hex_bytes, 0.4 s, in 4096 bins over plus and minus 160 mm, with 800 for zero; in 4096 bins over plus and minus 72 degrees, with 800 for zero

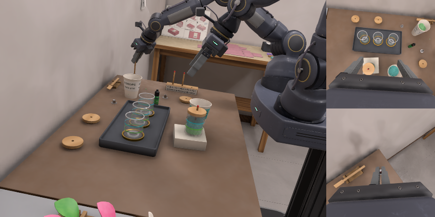R -91 359 1411, -38 88 30, 63 0 78, 5. L 122 231 903, -47 88 7, 15 0 99, 100. Base. Camera 462, 5 39 92, 99 -12 0

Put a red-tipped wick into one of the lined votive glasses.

82A8067B9800800800FFF80080080080080080017A800800800
